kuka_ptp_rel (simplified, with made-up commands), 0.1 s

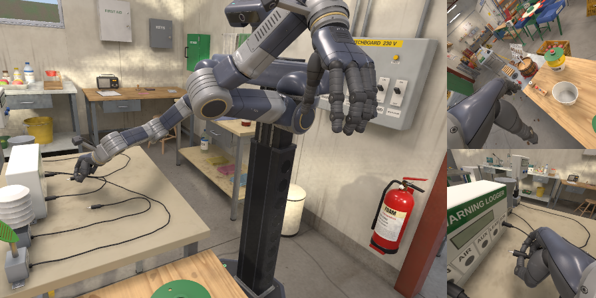R joints 47 50 -80 86 0 -98 133, 568 -346 52, 50 -10 -86, -11 -99 5, 1, tips 18 34 106, 19 57 108, 7 44 65, -10 41 58, -21 40 53. L joints -5 106 36 95 -87 -111 -34, 358 449 459, 4 1 -100, -52 -85 -3, 96, tips 15 12 123, 21 -106 124, 4 -106 125, -13 -107 122, -28 -104 102. Torso joints 607. Base. Camera 760 668 555, -62 -69 -36, -76 65 7

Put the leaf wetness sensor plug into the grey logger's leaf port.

R: PTP_REL {A1 -0.83, A2 1.15, A3 0.75, A4 -3.08, A5 -0.09, A6 0.48, A7 0.14}
R: GRIP(0.0)
R: SET_middle({middle_x 0.0, middle_y 1.0, middle_z 0.1})
